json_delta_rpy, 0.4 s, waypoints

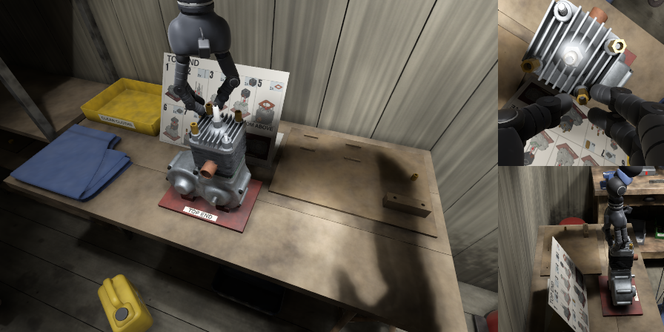R 579 204 302, -1 1 -100, -37 93 1, 18, tips 0 -21 177, 15 20 179, -15 19 178. Base. Camera 134 15 606, 66 15 -74, 21 -98 0

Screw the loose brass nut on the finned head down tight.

{"arm": {"position": {"x": -4.1, "y": 5.2, "z": 0.8}, "rotation": {"roll": 0.1, "pitch": -0.4, "yaw": 48.2}, "grip": 0.02, "thumb": {"thumb_x": 0.0, "thumb_y": 9.9, "thumb_z": 0.1}, "index": {"index_x": 0.0, "index_y": -9.5, "index_z": 0.1}, "middle": {"middle_x": 0.0, "middle_y": -7.9, "middle_z": 0.1}}, "base": {"forward": -0.2, "left": -0.1, "turn_left": 0.0}}
